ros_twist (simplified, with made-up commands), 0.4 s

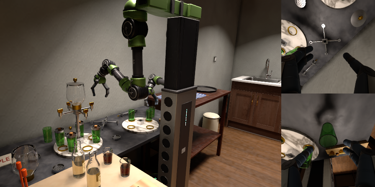R 276 -197 118, -34 7 -94, -19 -98 0, 78, tips 0 -48 145, 12 47 147, -12 47 147. L 413 251 256, 0 0 -100, 82 58 0, 79, tips 0 49 146, 12 -47 147, -12 -47 147. Base. Camera -770 1061 608, 67 -71 -23, -72 -69 2

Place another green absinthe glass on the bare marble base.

right_twist: {linear: {x: 0.004, y: 0.000, z: -0.070}, angular: {x: 0.00, y: 0.00, z: 0.00}}
right_gripper: {position: 0.063}
right_thumb: {thumb_x: 0.000, thumb_y: 0.011, thumb_z: 0.000}
right_index: {index_x: 0.000, index_y: -0.006, index_z: 0.000}
right_middle: {middle_x: 0.000, middle_y: -0.008, middle_z: 0.000}
left_twist: {linear: {x: 0.000, y: 0.000, z: 0.000}, angular: {x: 0.00, y: 0.00, z: 0.00}}
left_gripper: {position: 0.079}
left_thumb: {thumb_x: 0.000, thumb_y: 0.000, thumb_z: 0.000}
left_index: {index_x: 0.000, index_y: 0.000, index_z: 0.000}
left_middle: {middle_x: 0.000, middle_y: 0.000, middle_z: 0.000}
cmd_vel: {linear: {x: 0.000, y: 0.000}, angular: {z: 0.000}}
